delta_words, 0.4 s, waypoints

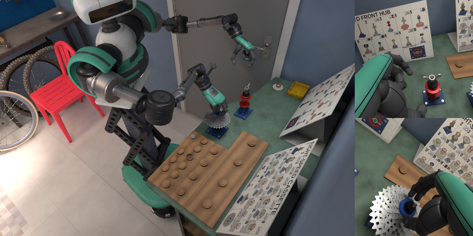R 106 839 793, 1 100 0, 75 0 -66, 35, tips 14 22 124, 24 72 125, 6 72 125, -10 41 61, -21 40 56. L 243 724 977, -19 90 -38, -89 1 46, 40, tips 15 -9 117, 15 -85 118, 6 -43 75, -9 -40 66, -21 -39 60. Base. Camera 995, -8 74 67, 99 10 0

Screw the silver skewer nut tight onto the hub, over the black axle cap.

R up 6 ccw 5 open 2t501499500i500501500m500500500r500500503l500500503 L right 0 close 1t500499500i500500500m500500500r500500499l500500500
